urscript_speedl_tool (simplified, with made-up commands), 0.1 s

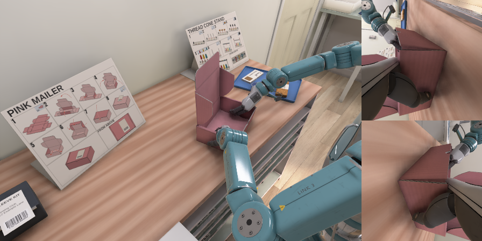R 241 676 846, -55 75 37, -56 1 -83, 6, tips 14 35 124, 20 56 123, 4 56 125. L 118 672 655, -54 76 36, -54 1 -84, 8, tips 16 -36 124, 20 -60 124, 4 -58 124. Base. Camera 698, 0 65 76, 100 0 0

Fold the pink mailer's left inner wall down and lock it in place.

right: speedl(in_tool([0.000, 0.000, 0.000, 0.00, 0.00, 0.00]), a=5)
right: rq_move(255)
right: set_thumb([-0.009, -0.025, 0.001])
right: set_index([0.000, 0.000, 0.000])
right: set_middle([0.000, 0.000, 0.000])
left: speedl(in_tool([0.000, 0.000, 0.000, 0.00, 0.00, 0.00]), a=5)
left: rq_move(254)
left: set_thumb([0.000, 0.026, 0.002])
left: set_index([0.000, 0.000, 0.000])
left: set_middle([0.000, 0.000, 0.000])
set_base([0.000, 0.000, 0.00])
